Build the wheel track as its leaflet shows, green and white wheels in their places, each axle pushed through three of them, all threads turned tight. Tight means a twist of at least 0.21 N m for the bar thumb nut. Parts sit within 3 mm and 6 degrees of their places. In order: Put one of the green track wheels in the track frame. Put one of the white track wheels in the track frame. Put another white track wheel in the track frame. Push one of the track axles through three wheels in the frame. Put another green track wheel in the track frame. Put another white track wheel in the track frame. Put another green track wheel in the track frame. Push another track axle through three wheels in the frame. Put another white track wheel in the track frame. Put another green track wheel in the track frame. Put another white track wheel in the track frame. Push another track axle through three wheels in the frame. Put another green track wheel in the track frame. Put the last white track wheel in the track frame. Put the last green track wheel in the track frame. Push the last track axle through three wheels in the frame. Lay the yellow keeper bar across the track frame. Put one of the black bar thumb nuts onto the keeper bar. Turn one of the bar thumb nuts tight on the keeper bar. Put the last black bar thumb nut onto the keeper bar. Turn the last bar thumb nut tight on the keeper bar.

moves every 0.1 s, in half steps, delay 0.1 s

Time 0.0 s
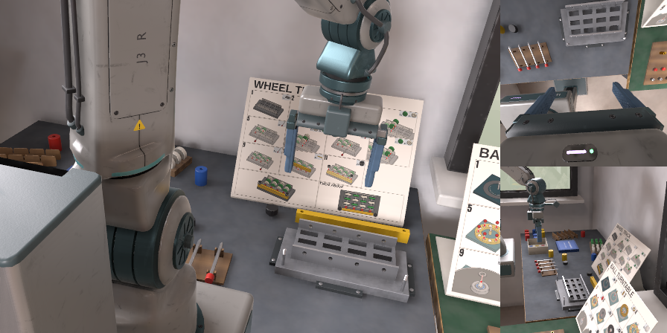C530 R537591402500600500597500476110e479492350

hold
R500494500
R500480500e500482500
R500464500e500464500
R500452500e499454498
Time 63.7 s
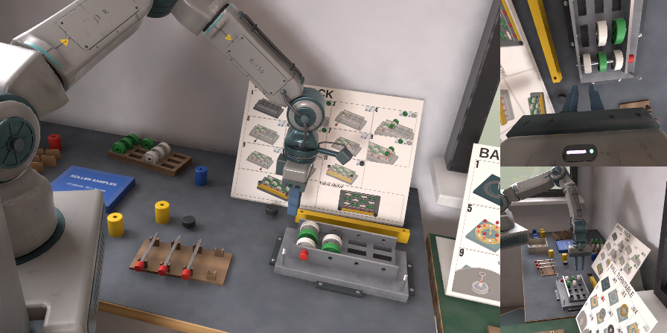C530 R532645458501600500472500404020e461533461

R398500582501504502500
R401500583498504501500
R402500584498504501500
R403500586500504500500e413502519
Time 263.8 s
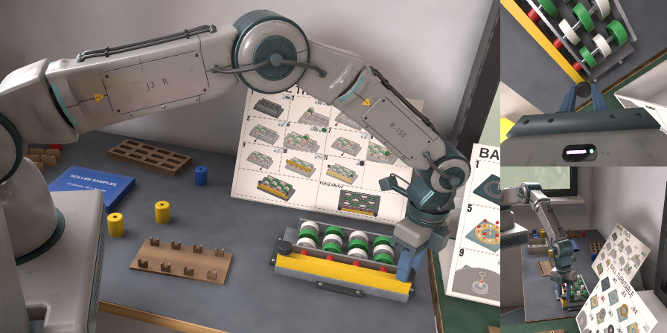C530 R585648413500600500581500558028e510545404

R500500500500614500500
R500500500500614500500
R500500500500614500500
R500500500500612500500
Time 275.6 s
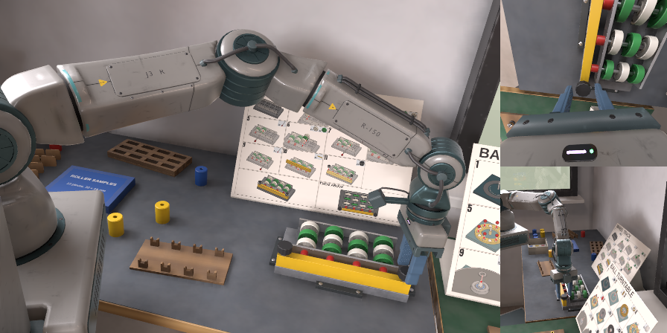C530 R585646413500600500501500600042e503559430

R500418500500450500500e491454501
R499412498500444500500e491448496
R499410498500442500500e493448493
R500410500501442502500
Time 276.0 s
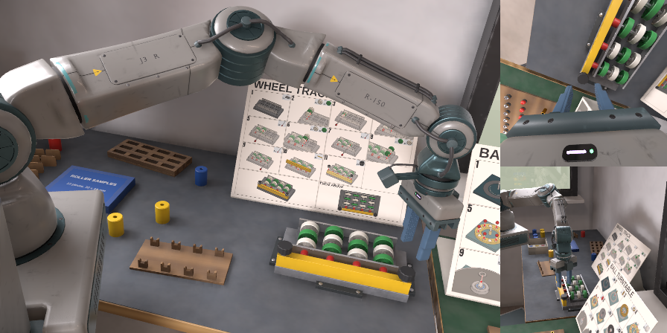C530 R585631413500600500470500596042e501550430

R500432500500454500500
R499468498500478500500
R500494500
hold
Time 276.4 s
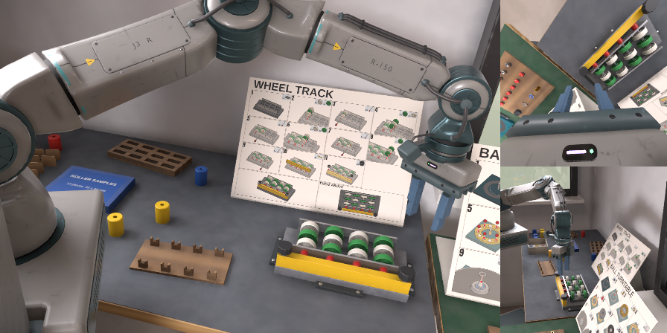C530 R584617413500600500442500582042e499542429

R500500500500500500500
hold
hold
hold
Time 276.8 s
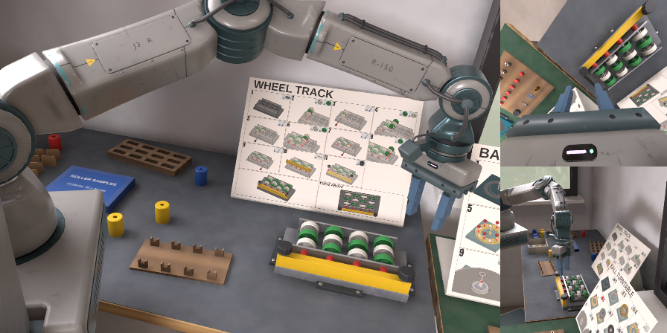C530 R585617413500600500442500582042e499542428

hold
hold
hold
hold
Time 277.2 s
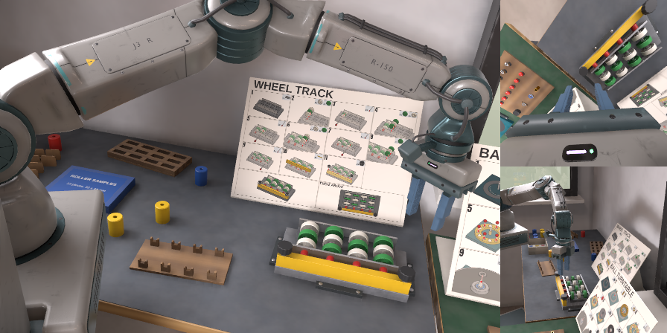C530 R585617413500600500442500582042e499542428

hold
hold
hold
hold
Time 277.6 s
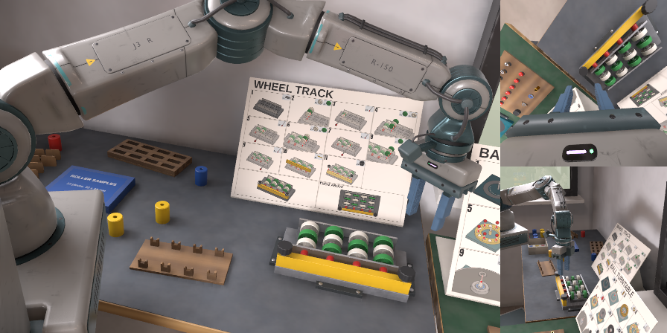C530 R585617413500600500442500582042e499542428

done
